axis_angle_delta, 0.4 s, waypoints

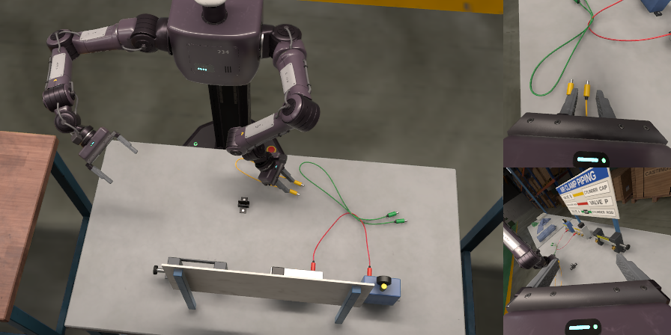R 507 -247 324, 45 81 -39, 73 -58 -36, 110. L 399 273 52, 21 62 -76, 95 -33 0, 34. Base. Camera 1275 249 1954, -44 -5 -90, -10 100 -1

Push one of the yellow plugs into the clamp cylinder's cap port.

right position: 0.0 0.0 0.0; rotation: -1.00 -0.05 -0.03 0.1
left position: 0.5 1.5 -3.7; rotation: 0.27 0.11 -0.96 0.5
base: 0.0 0.0 0.0
